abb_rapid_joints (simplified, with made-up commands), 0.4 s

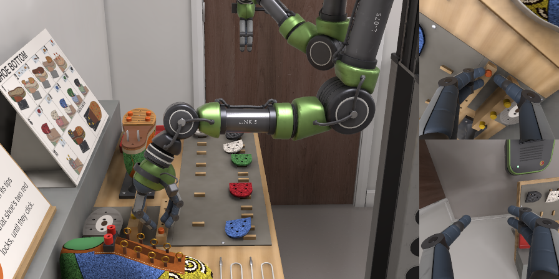R joints 41 -5 133 -30 -98 -142, 303 -489 244, 0 0 -100, 3 100 0, 65, tips 0 -41 146, 12 40 146, -12 40 146. L joints 5 3 90 -17 -59 -152, 538 281 52, -4 -3 -100, 88 48 -5, 16, tips 0 17 146, 12 -15 147, -12 -16 146. Torso joints 780. Base. Camera 424 1307 710, 0 -91 -41, -100 1 -1
T_ROB_R: MoveAbsJ [41.4,-5.4,132.7,-30.1,-97.7,-141.6], v10, fine, tool0;
T_ROB_R: g_MoveTo 64.6;
T_ROB_R: Set_thumb [0.0,-41.3,145.7];
T_ROB_R: Set_index [11.5,40.5,146.5];
T_ROB_R: Set_middle [-11.5,40.3,146.5];
T_ROB_L: MoveAbsJ [4.6,3.5,89.9,-16.6,-59.4,-151.6], v10, fine, tool0;
T_ROB_L: g_MoveTo 15.5;
T_ROB_L: Set_thumb [0.0,17.1,146.0];
T_ROB_L: Set_index [11.5,-15.5,146.6];
T_ROB_L: Set_middle [-11.5,-15.6,146.3];
Set_torso [780.0];
Set_base [0.0,0.0,0.0];

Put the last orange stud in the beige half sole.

T_ROB_R: g_MoveTo 64.1;
T_ROB_R: Set_thumb [0.0,-41.2,145.8];
T_ROB_R: Set_index [11.5,40.4,146.5];
T_ROB_R: Set_middle [-11.5,40.7,146.5];
T_ROB_L: MoveAbsJ [4.6,3.7,87.1,-17.0,-57.0,-150.8], v40, fine, tool0;
T_ROB_L: Set_thumb [0.0,16.3,146.0];
T_ROB_L: Set_index [11.5,-15.9,146.6];
T_ROB_L: Set_middle [-11.5,-15.7,146.2];
